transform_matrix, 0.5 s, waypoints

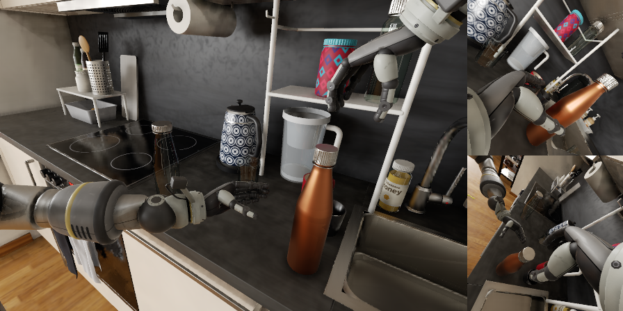R 562 -51 348, 0 0 -100, 29 96 0, 57, tips 13 5 105, 18 74 105, 4 74 105, -10 74 102, -23 74 92. L 530 79 145, 26 -96 0, -96 -26 0, 81, tips 13 10 103, 18 -89 104, 3 -90 105, -11 -90 102, -23 -88 86. Camera 163 -94 433, 76 50 -43, 56 -83 3
right matrix: -0.959 0.285 -0.002 0.562 0.285 0.959 -0.001 -0.051 0.002 -0.002 -1.000 0.348; gripper: 0.057; thumb: 0.013 0.005 0.105; index: 0.018 0.074 0.105; middle: 0.004 0.074 0.105; ring: -0.010 0.074 0.102; little: -0.023 0.074 0.092
left matrix: 0.000 -0.965 0.263 0.530 -0.004 -0.263 -0.965 0.079 1.000 -0.001 -0.004 0.145; gripper: 0.081; thumb: 0.013 0.010 0.103; index: 0.018 -0.089 0.104; middle: 0.003 -0.090 0.105; ring: -0.011 -0.090 0.102; little: -0.023 -0.088 0.086

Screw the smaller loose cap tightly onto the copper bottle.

right matrix: -0.957 0.290 -0.001 0.563 0.290 0.957 0.001 -0.053 0.001 0.001 -1.000 0.349
left matrix: 0.000 -0.963 0.271 0.522 -0.004 -0.271 -0.963 0.090 1.000 -0.001 -0.004 0.153; thumb: 0.013 0.010 0.104; middle: 0.003 -0.089 0.105; ring: -0.010 -0.090 0.102
